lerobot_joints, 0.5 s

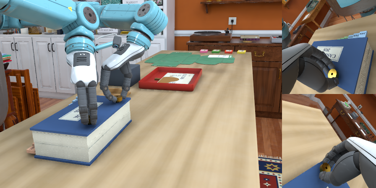R joints 114 4 -113 79 84 -100 139, 555 -87 90, 0 0 -100, 38 -93 0, 19, tips 15 30 124, 24 64 125, 7 64 125. L joints 98 12 -89 44 126 -92 -95, 559 72 91, 0 -1 -100, 61 80 -1, 19, tips 15 -30 124, 24 -64 125, 6 -63 125. Torso joints 253. Base. Camera 835 -639 309, -27 92 -27, 96 28 -2
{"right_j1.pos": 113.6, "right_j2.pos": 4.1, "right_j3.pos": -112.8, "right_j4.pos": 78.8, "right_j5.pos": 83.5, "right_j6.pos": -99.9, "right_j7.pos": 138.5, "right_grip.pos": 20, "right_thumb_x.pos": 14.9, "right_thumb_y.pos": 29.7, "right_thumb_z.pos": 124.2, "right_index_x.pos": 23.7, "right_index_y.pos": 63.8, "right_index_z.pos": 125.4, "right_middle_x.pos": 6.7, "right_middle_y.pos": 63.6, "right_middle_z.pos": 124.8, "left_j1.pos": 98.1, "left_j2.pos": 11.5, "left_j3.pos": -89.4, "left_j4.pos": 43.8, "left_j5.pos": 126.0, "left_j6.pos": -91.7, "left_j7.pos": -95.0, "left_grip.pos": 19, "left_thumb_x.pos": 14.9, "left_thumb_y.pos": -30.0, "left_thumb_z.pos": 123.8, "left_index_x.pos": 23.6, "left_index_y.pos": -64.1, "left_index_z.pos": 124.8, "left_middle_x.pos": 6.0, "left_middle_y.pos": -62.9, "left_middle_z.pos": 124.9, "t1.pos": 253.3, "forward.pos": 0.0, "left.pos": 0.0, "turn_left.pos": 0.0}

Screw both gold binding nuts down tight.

{"right_j1.pos": 113.6, "right_j2.pos": 4.2, "right_j3.pos": -112.8, "right_j4.pos": 78.8, "right_j5.pos": 83.4, "right_j6.pos": -99.9, "right_j7.pos": 138.5, "right_grip.pos": 32, "right_thumb_x.pos": 14.7, "right_thumb_y.pos": 23.1, "right_thumb_z.pos": 124.3, "right_index_x.pos": 23.8, "right_index_y.pos": 70.6, "right_index_z.pos": 125.4, "right_middle_x.pos": 6.7, "right_middle_y.pos": 70.4, "right_middle_z.pos": 124.8, "left_j1.pos": 98.2, "left_j2.pos": 11.6, "left_j3.pos": -89.6, "left_j4.pos": 44.2, "left_j5.pos": 125.8, "left_j6.pos": -91.7, "left_j7.pos": -94.5, "left_grip.pos": 32, "left_thumb_x.pos": 14.6, "left_thumb_y.pos": -23.2, "left_thumb_z.pos": 124.0, "left_index_x.pos": 23.6, "left_index_y.pos": -69.9, "left_index_z.pos": 124.8, "left_middle_x.pos": 6.0, "left_middle_y.pos": -71.3, "left_middle_z.pos": 125.0, "t1.pos": 253.2, "forward.pos": 0.0, "left.pos": 0.2, "turn_left.pos": 0.0}
